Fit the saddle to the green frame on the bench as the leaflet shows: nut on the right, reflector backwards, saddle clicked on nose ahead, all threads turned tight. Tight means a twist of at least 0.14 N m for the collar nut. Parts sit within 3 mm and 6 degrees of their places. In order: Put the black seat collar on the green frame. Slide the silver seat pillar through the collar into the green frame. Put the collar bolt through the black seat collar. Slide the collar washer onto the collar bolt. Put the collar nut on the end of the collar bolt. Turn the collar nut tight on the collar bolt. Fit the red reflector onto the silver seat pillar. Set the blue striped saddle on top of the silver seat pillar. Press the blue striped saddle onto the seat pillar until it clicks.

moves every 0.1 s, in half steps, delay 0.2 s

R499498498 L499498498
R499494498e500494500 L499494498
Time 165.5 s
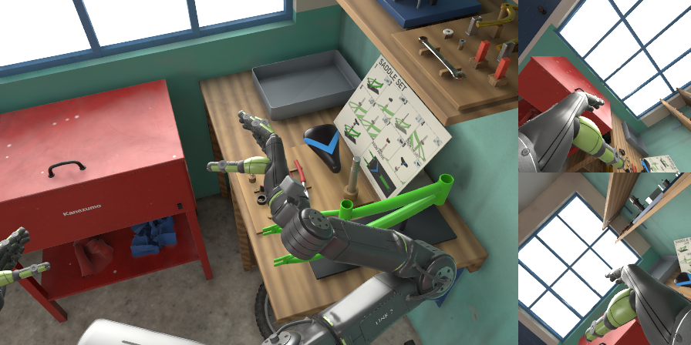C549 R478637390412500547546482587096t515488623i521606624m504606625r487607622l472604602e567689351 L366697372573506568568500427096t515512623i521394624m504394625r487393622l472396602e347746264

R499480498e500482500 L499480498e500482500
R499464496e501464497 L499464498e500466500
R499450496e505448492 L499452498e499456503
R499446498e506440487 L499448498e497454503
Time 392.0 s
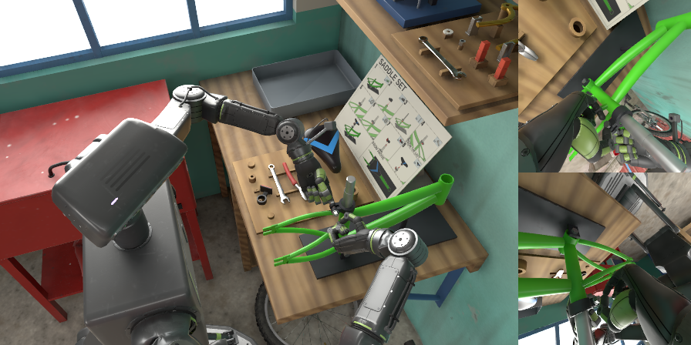C549 R537728407466510593441575470002t518535606i518560607m506543570r490540562l478540556e523714310 L532728419528511405472406481009t518470607i519438608m507455564r490458558l478459552e439692484

Ri500501500m500500501r500500502 L497498508m500500506r500501503l500500503
Rm500500501r500500502 Lm500500505r500500502l500500503
Rr500500502l501500502 Lm500501504l500500502
Rr500500502 Lr500500502
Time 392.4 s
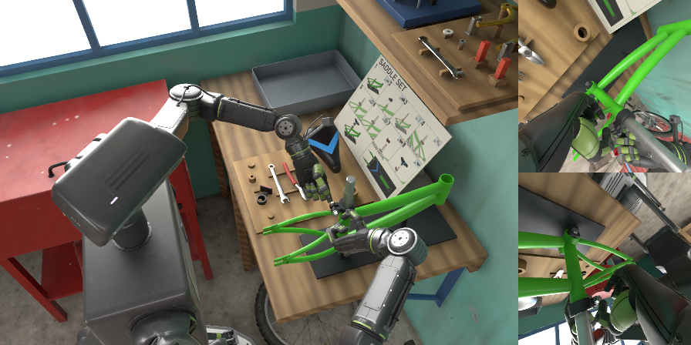C549 R537728407466510593441575470007t517531607i518563608m506543574r490540564l478539557e523714310 L532728422528511405472406481008t518469606i518437608m507456572r490459562l478460557e437692484

Lr500500502
Ll500500501
Lr500500502
hold
Ll501501501
hold
R499498498500500496500
R497498499505500485500e505494490
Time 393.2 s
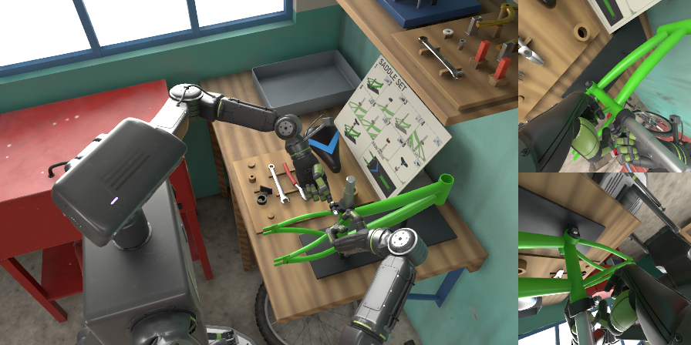C549 R537728407466510593441575470007t517531607i518563608m506543574r490540566l479539559e523714310 L532728422528511405472406481008t518469606i518437608m507457574r490459566l479461560e437692484

R497498499508500476500
R497498499509500469500
R496498501510500466500
R496498501510500466500
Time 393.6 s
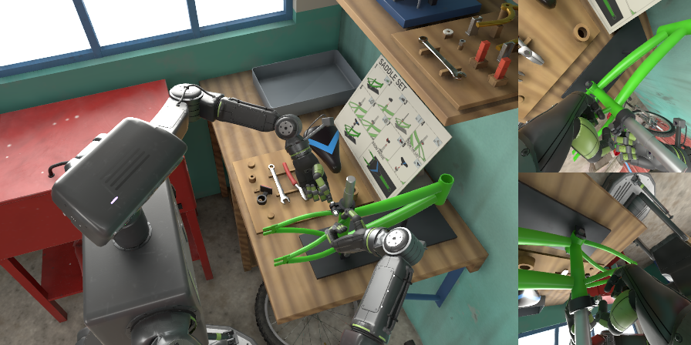C549 R537729407467512594455585474007t517531607i518563608m506543574r490540566l479539559e523714307 L532728422528511405472406481008t518469606i518437608m507457574r490459566l479461560e437692484

R496500501510500466500
R494500502510500466500
R496500501510500466500
R496498501510500466500
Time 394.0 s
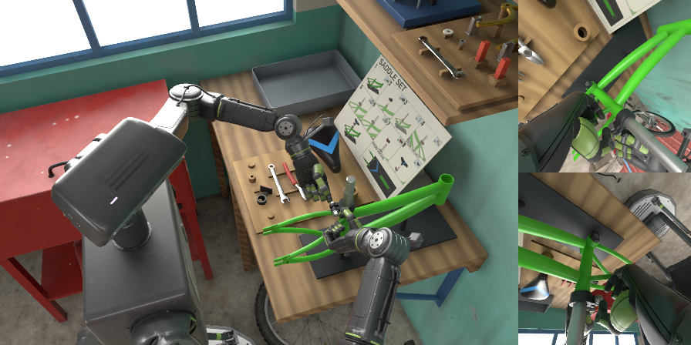C549 R536729408470512594476595480007t517531607i518563608m506543574r490540566l479539559e523715303 L532728422528511405472406481008t518469606i518437608m507457574r490459566l479461560e437692484

R496500501510500466500
R496500501508500467500
R497500503509500469500
R497498503509500469500
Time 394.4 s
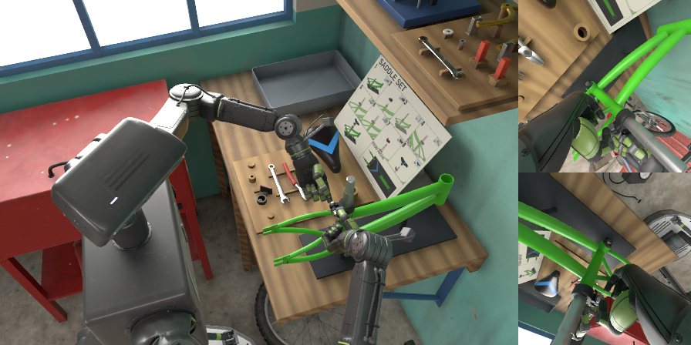C549 R536729409473513595501599487007t517531607i518563608m506543574r490540566l479539559e522717299 L532728422528511405472406481008t518469606i518437608m507457574r490459566l479461560e437692484

R495498504509500473500
R495498508505500485500
R495498508502500495500
hold
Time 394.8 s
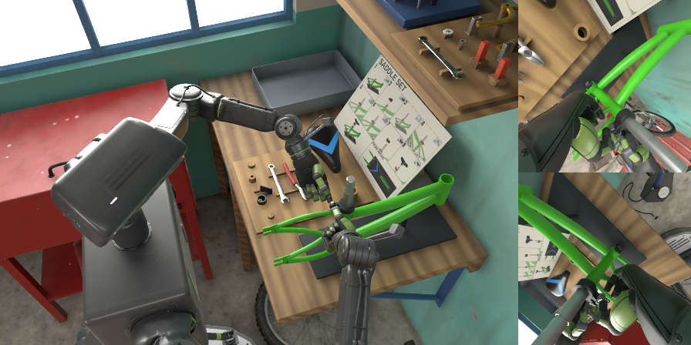C549 R536730411475513596522597493007t517531607i518563608m506543574r490540566l479539559e520718297 L532728422528511405472406481008t518469606i518437608m507457574r490459566l479461560e437692484

R498498501
Rt500502500i500498500
Rt500505500i500495500
hold
Ri500495500
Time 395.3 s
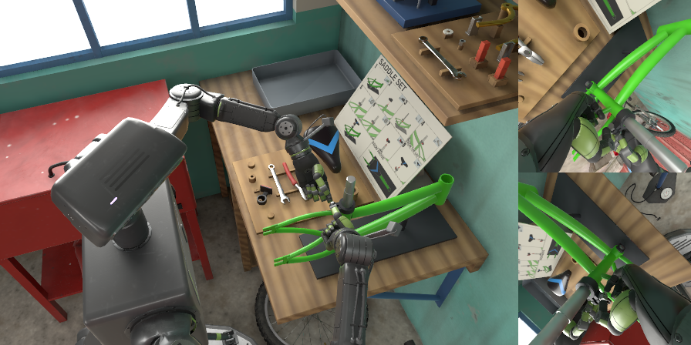C549 R535729412475513596523597493006t517532607i518562608m506543574r490540566l479539559e520719298 L532728422528511405472406481008t518469606i518437608m507457574r490459566l479461560e437692484

R499498496t500499499i500499499
Rt501501498i501497498m500500498r500500499l500500499
Rt501504497i501495497m500500497r500500497l500500497
Rt501505497m500500497
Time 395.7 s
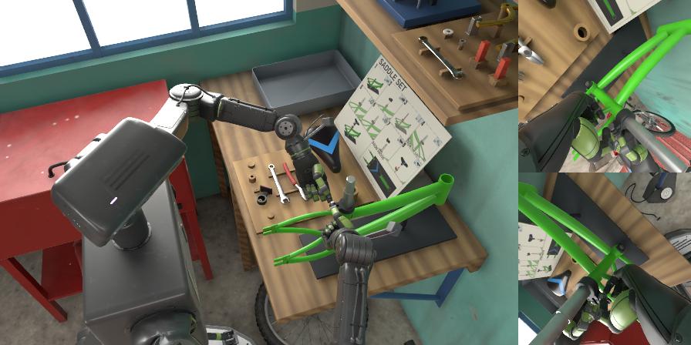C549 R535730412475513596523597493002t517534607i518559608m506543574r490540566l479539559e520719298 L532728422528511405472406481008t518469606i518437608m507457574r490459566l479461560e437692484

Rt500506498i501495498m500500497r500500497
Rm500500497r500500497l501501498
Ri501494498m500500497l501501498
Rm500500497r500500497l501501498
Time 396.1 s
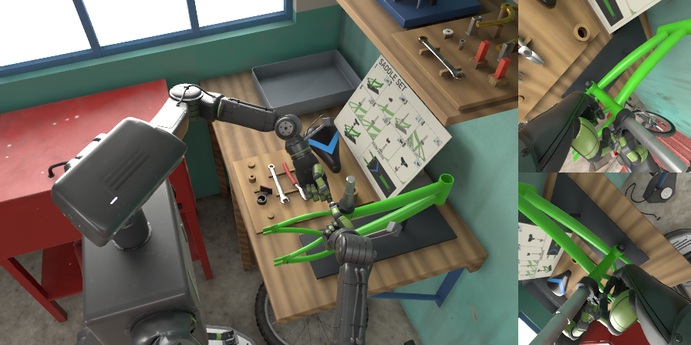C549 R535730412475513596523597493002t518534606i519558607m506543571r490540563l479539556e520719298 L532728422528511405472406481008t518469606i518437608m507457574r490459566l479461560e437692484

Rm500500497r500500497l500500498
hold
Rt501506497i501494497m500500497r500501497l500500498
hold
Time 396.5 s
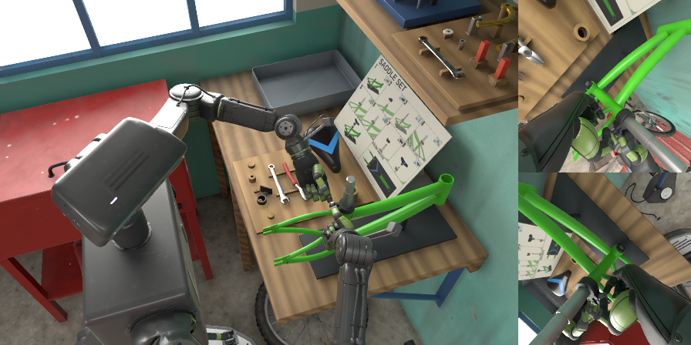C549 R535730412475513596523597493001t518534606i519558608m506544566r490541558l479540553e520719298 L532728422528511405472406481008t518469606i518437608m507457574r490459566l479461560e437692484

R500498496
Rm500501498r499501499l500501499
R502498495
hold
hold
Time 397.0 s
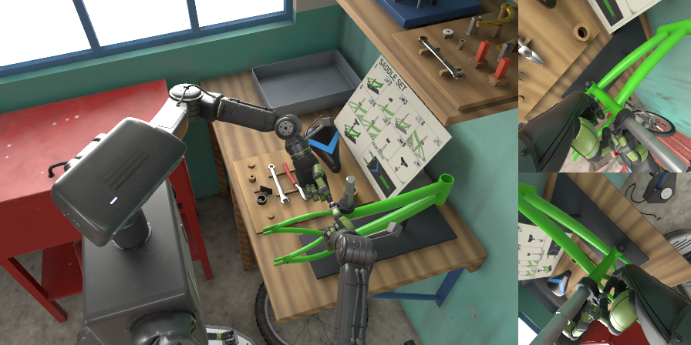C549 R536730412475513596523597493002t518534606i519558608m506544563r490542557l479541551e520719297 L532728422528511405472406481008t518469606i518437608m507457574r490459566l479461560e437692484

hold
hold
L501498491
L502498484498498501500
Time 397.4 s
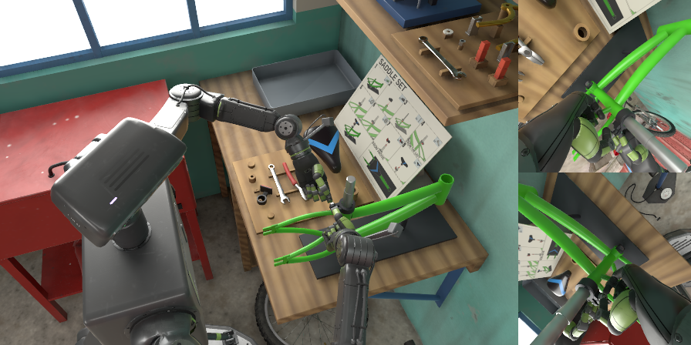C549 R536730411475513596523597493002t518534606i519558608m506545563r490542556l478541551e520719297 L532728422528511405472406481008t518469606i518437608m507457574r490459566l479461560e437692484

L504498481
L502498482499498503500
L502498482499496503500
L502498484
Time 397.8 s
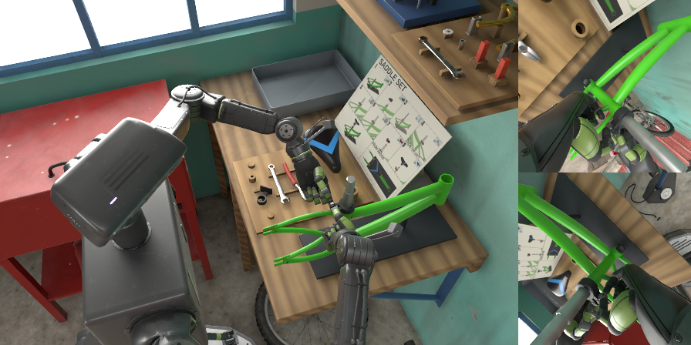C549 R536730411475513596523597493002t518534606i519558608m506545563r490542556l478541551e520719297 L533728419529510405473405482008t518469606i518437608m507457574r490459566l479461560e439693483

L502498489
L500498494
hold
Lt500495500i501505500
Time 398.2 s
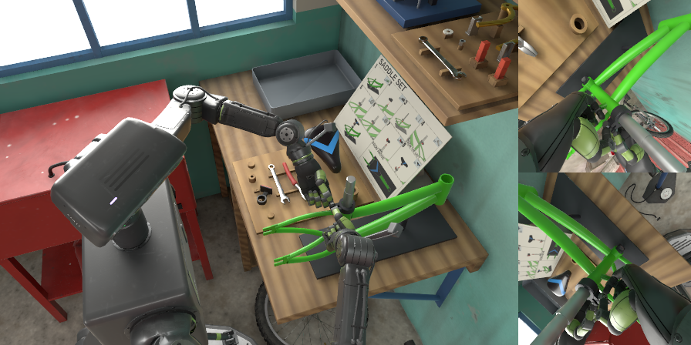C549 R536730411475513596523597493002t518534606i519558608m506545563r490542556l478541551e520719297 L533728417530510405474405482008t518469606i518437608m507457574r490459566l479461560e440693483

hold
hold
Li500505500
Lt500502500i500501500
Lt500500498i501503498m500500499r500500498l500500498
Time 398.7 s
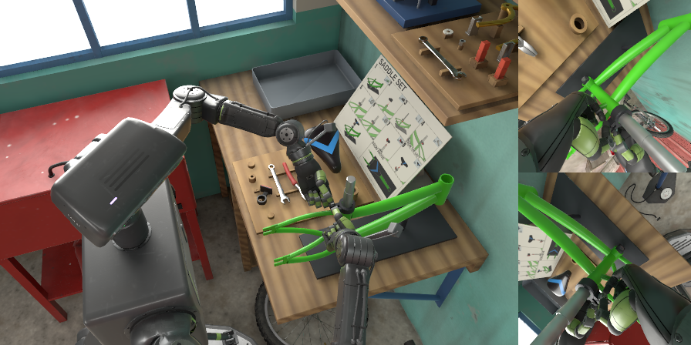C549 R536730411475513596523597493002t518534606i519558608m506545563r490542556l478541551e520719297 L533728417530510405474405482002t518466606i519441608m507457574r490459566l479461560e440693483

Lt500498498i501504497m500500497r500500497l500500497
Ll501500497
Lt500496499i500505498m500500497r500500497l501500497
Lm500500497r499500497
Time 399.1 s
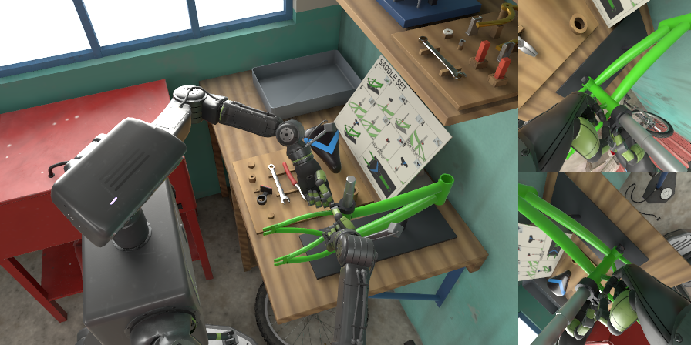C549 R536730411475513596523597493002t518534606i518558608m506545563r490542556l478541551e520719297 L533728417530510405474405482002t518466606i519442608m507457572r491459564l479461558e440693483

Lm500500497l500500498
Lm500500497r500500497l500500498
Lm500500497l500500498
Rt501505498i501495497r500501499
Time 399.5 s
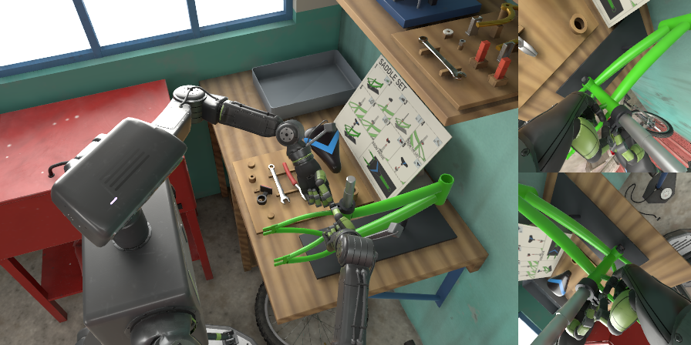C549 R536730411475513596523597493002t518534606i518558608m506545563r490542556l478541551e520719297 L533728417530510405474405482002t518466606i518442608m507457569r490460561l479461555e440693483

R499496498499500498500t500502499i500498499r500501500 Lm500500497r500499497l500499498
Rt500499500i500501500r500499500
Rt500496501i500503500r500499500
Ri500503500 Li501505497m500499498r499499499l500499499
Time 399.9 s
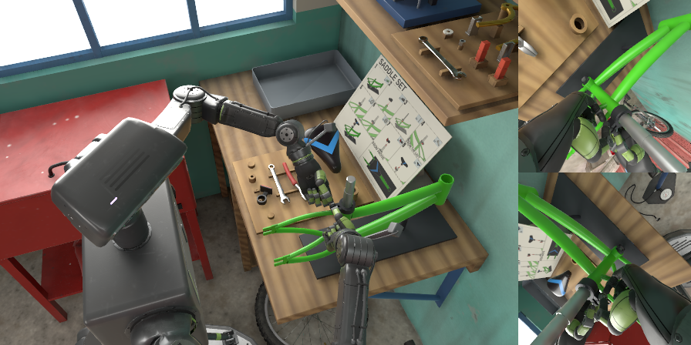C549 R536729411475513596524597493002t518534606i518558608m506545563r490542556l478541551e520718297 L533728417530510405474405482002t518466606i518442608m507457565r490459558l479460553e440693483

R499498498506502487500t500497500
R499498498509502473500t500500499i500502500m500500501r500500501
R499498496505500481500m500499504r500500503l500499502 Lm500499500r500498499l500499499
R499498496502500493500t500501500m500500506r500499503l500498505
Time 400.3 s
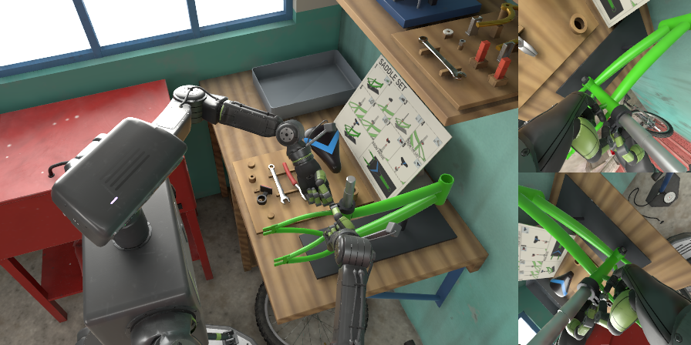C549 R536729412477513597533594496008t518530606i518562608m506545563r490541556l478541551e519720296 L533728417530510405474405482002t518466606i518442608m507456563r490458556l478459551e440693483

Rm500500506r500499506l500499504
Rm500500506
Rm500499505l501500502
Rr500500502
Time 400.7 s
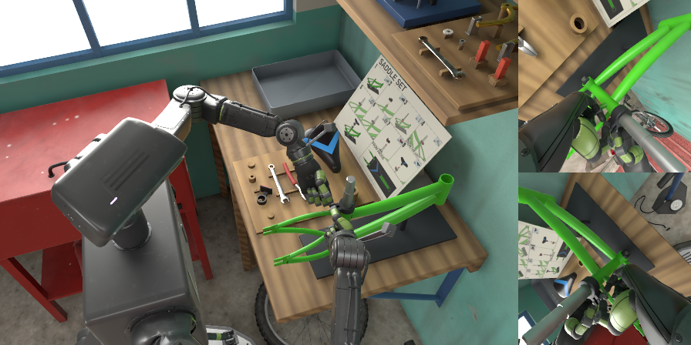C549 R536729412478513597536593496007t518531606i518563608m506544570r490540562l478540556e519720296 L533728417530510405474405482003t518466606i518442608m507455563r490457556l478458550e440693483

Ri499500500m500500502r500500502l500500502
Rr500500502l500500502
Rr500500502
Rm500500501
Rt500505500i501495500l501499501
R499498496
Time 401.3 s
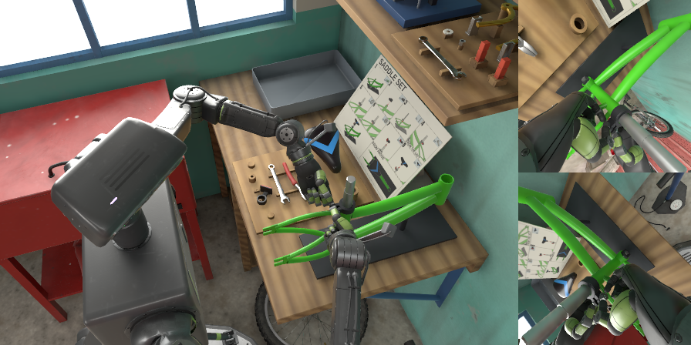C549 R536729411478513597536593496007t518531606i518563608m507543574r490540566l478540559e519720296 L533728417530510405474405482003t518466606i518442608m507455563r490457556l478458550e440693483

R498498494i501495500
Rt500501498i500497498
R497498497499500503500t501510494i502489493m500500498r500500498l500501499
R497498499497500514500t502520487i504481486m500500497r500500497l500500497e509488507
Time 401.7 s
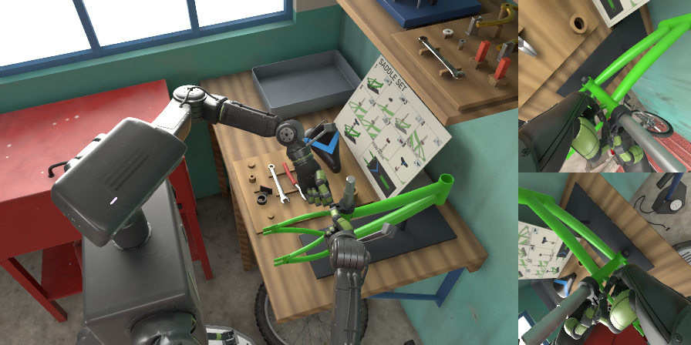C549 R536729411478513597536593496002t518534607i518559609m507543574r490540566l479539559e519720295 L533728417530510405474405482003t518466606i518442608m507455563r490457556l478458550e440693483

R499496498493500526500t503525483i505477483m500500497
R499496496491500531500t504525483m500500497r500500497l501500497
R499496498489500532500t504526481i505476482m500500497r500500497
R497498499490498534500m500500497l501501498
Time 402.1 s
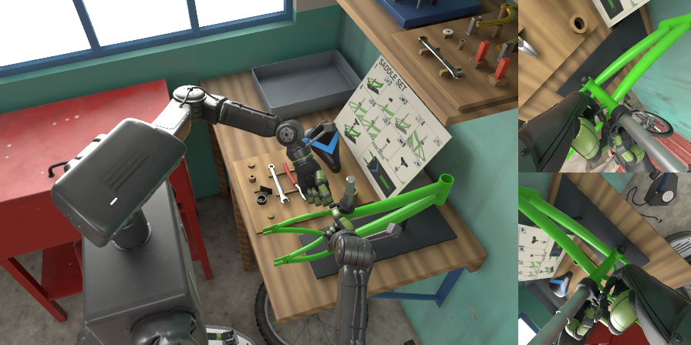C549 R536729411476513596520598492001t517534607i519558608m507543571r490540563l479539556e521718297 L533728417530510405474405482003t518466606i518442608m507455563r490457556l478458550e440693483

R497498499492498533500t506526480m500500497r500500497l500501498
R497498499492500533500m500500497l500500498
R497498497491500531500
R499498496503500490500m500500497r500501498l500501498
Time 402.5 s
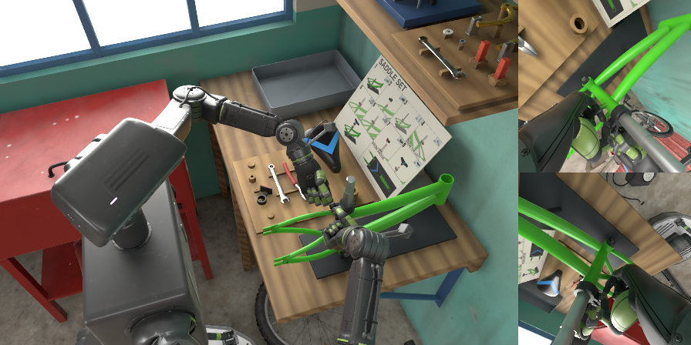C549 R536729411472513595499599486001t515535607i519558608m507543568r490540560l479540554e522716300 L533728417530510405474405482003t518466606i518442608m507455563r490457556l478458550e440693483

hold
hold
Rm500501498r499501499l500501499
hold
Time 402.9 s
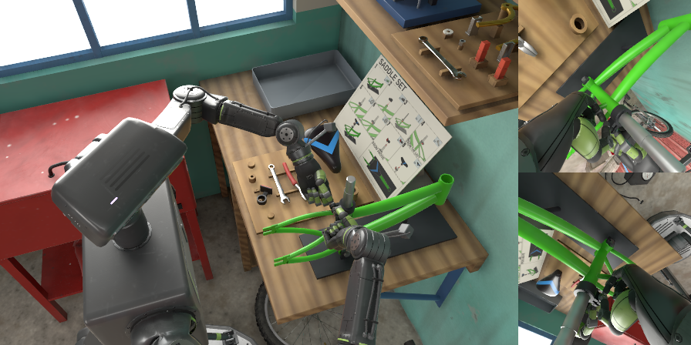C549 R536729411473513595500599487001t515535607i519558608m507544564r490541558l479541552e522716300 L533728417530510405474405482003t518466606i518442608m507455563r490457556l478458550e440693483

hold
Ri505476481r500501499
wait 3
Rt506520487i504482488
Rt502506497i501494497
Rt500499500i500501500
Rt500496500i500503500
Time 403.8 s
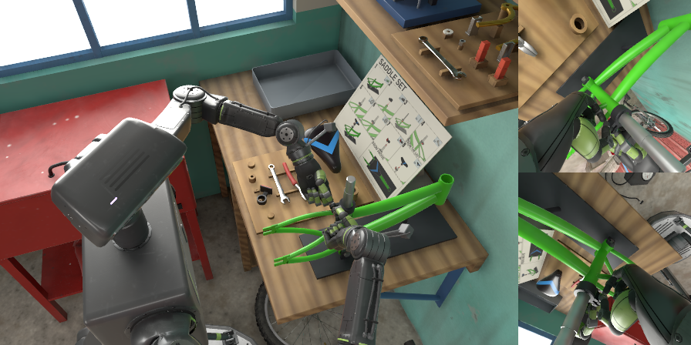C549 R536729411473513595500599486001t515535607i518558608m507544563r490542556l478542551e522716301 L533728417530510405474405482003t518466606i518442608m507455563r490457556l478458550e440693483

Rt501495500i500505500
hold
Rm500500502r500499501l500499501
Rt501500500i499501500m500499506r500497503l500500503
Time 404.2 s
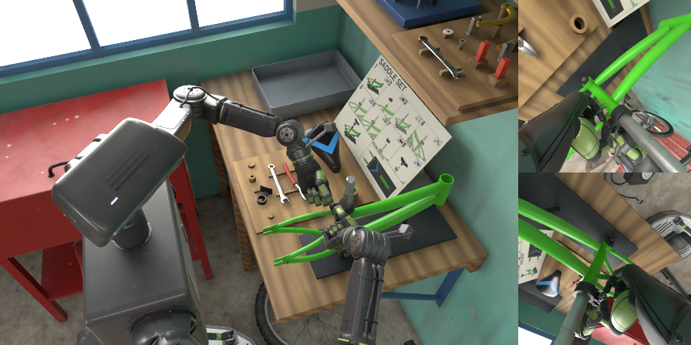C549 R536729411473513595500599486007t515531607i519562609m507544563r490542556l478542551e522716301 L533728417530510405474405482003t517466606i518443608m507455563r490457556l478458550e440693483

Rt501501499i499500499r500499506l500499503
Rt501501499m500500506r500499505l501497504
Rt501501500m500500506l501498505
Rt501501500r500500502l500500503
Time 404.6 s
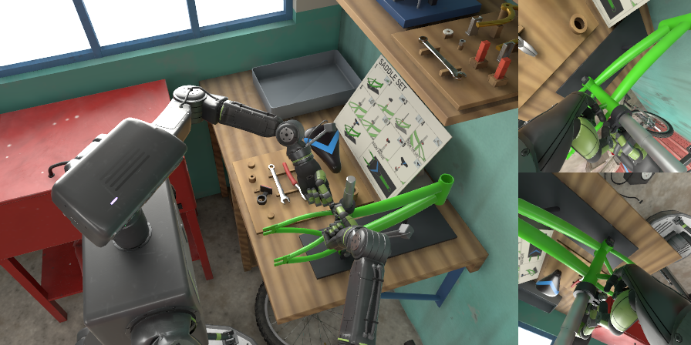C549 R536729411473513595500599486008t516530607i518563608m507543568r490540561l478541554e522716301 L533728417530510405474405482003t517466606i518443608m507455563r490457556l478458550e440693483

Rm500500502r500500502l500501503
Rm500500502r500500502l500500502
Rr500500502
R499498496r500500502 Lt500497498i500503499
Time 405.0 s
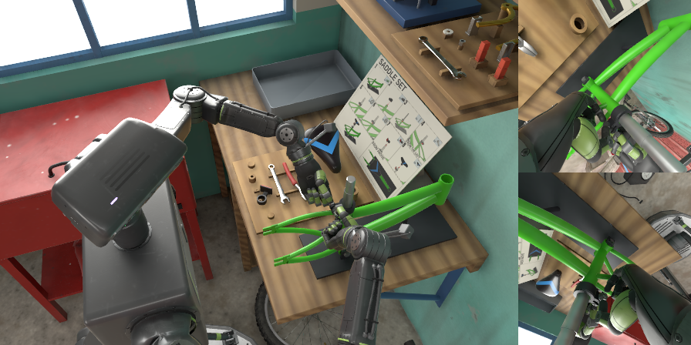C549 R536729411473513595500599486007t517531606i518563608m507543573r490540564l478540559e522716301 L533728417530510405474405482003t517466606i518443608m507455563r490457556l478458550e440693483

R502498489t500499500 Lt500499500i500501500
R505498479 Lt500501500i500499500
R505498474 Lt500504500i500496500
R504498477 L497496499t500505500
R501498487 L495496508t500502500i499496500m500501502r500501502l500501501
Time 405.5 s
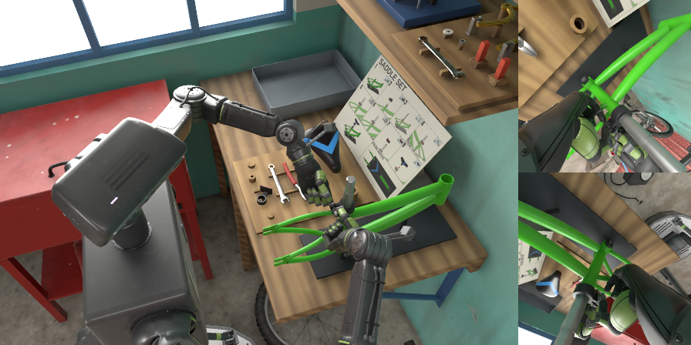C549 R537729409473513595500599486007t517531606i518563608m507543574r490540566l478539559e522716299 L533728417530510405474405482003t517466607i518442608m507455563r490457556l478458550e440693483

L492498518m500501506r500502504l500501503
L491498521r500504505l501502506
L494498517i500499500m500500506r500502506l500500504
L497498508m500500506r500500504l500500502
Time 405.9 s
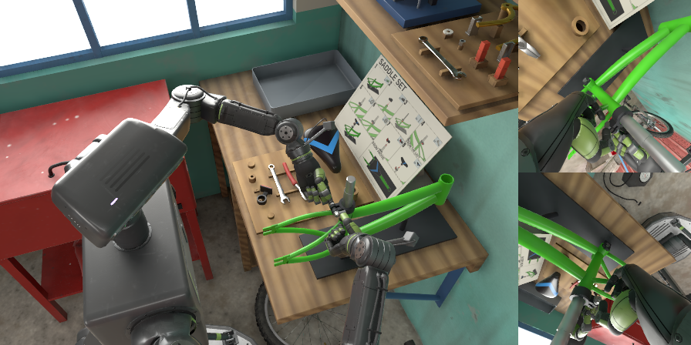C549 R537729406473513595500599486007t517531606i518563608m507543574r490540566l478539559e522716297 L532728420530510405474405482008t517470606i518438608m507456567r490458558l478459552e437692484

L498498501r500499503l500500502
Lr500500502
Lr500500502
Lr500500502l500500502
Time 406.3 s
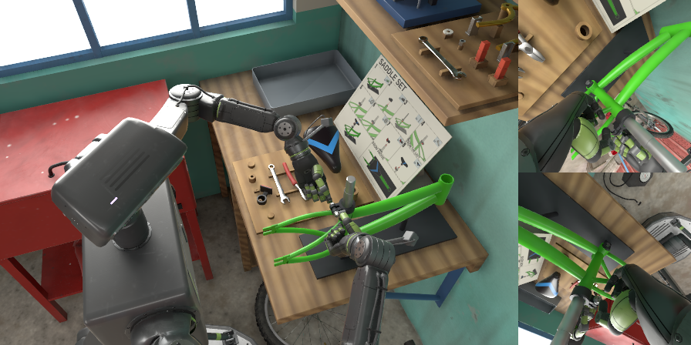C549 R537729406473513595500599486007t517531606i518563608m507543574r490540566l478539559e522716297 L532728422530510405474405482008t517469606i518437608m507456574r490459564l478460557e437692484

hold
Ll501500501
hold
Ll501501501
hold
R500498494 L497496499
R502498484 L495496508
R505496474 L493498520
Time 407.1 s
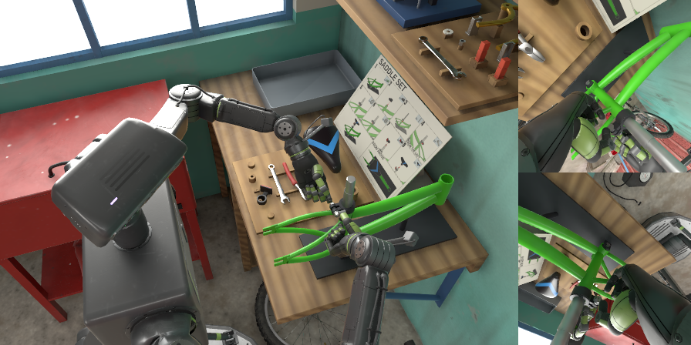C549 R538729406473513595500599486007t517531606i518563608m507543574r490540566l478539559e522716296 L532728422530510405474405482008t517469606i518437608m507456574r490459566l479461560e437692484

R505496474 L492498523
R505498479 L492498518
R501498487
R500498494 L498498501
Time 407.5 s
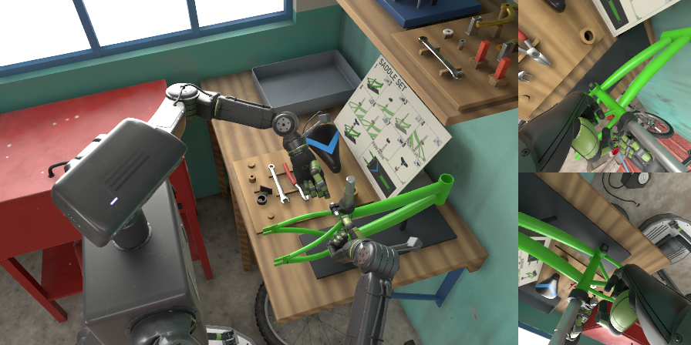C549 R539729402473513595500599486007t517531606i518563608m507543574r490540566l478539559e521716293 L531728426530510405474405482008t517469606i518437608m507456574r490459566l479461560e435692484

hold
hold
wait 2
L496498500501504497500
L490498502504506494500
